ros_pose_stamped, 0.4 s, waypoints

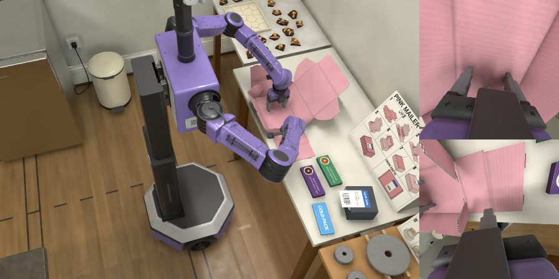R 431 -206 63, 10 28 -96, 3 -96 -27, 0. L 487 38 15, 0 0 -100, -100 0 0, 71. Base. Camera -203 -1156 1626, 16 56 -82, 96 -29 -1
right_pose: {position: {x: 0.4307, y: -0.2057, z: 0.0633}, orientation: {x: -0.989, y: -0.008, z: -0.050, w: 0.139}}
right_gripper: {position: 0.0000}
left_pose: {position: {x: 0.4871, y: 0.0379, z: 0.0148}, orientation: {x: 0.709, y: -0.706, z: 0.000, w: 0.000}}
left_gripper: {position: 0.0707}
base: {forward: 0.0000, left: 0.0000, turn_left: 0.000}

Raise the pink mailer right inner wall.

right_pose: {position: {x: 0.4686, y: -0.2905, z: 0.0692}, orientation: {x: -1.000, y: 0.002, z: -0.003, w: 0.014}}
right_gripper: {position: 0.0001}
left_pose: {position: {x: 0.4867, y: 0.0388, z: 0.0028}, orientation: {x: 0.709, y: -0.705, z: -0.002, w: 0.003}}
left_gripper: {position: 0.0709}
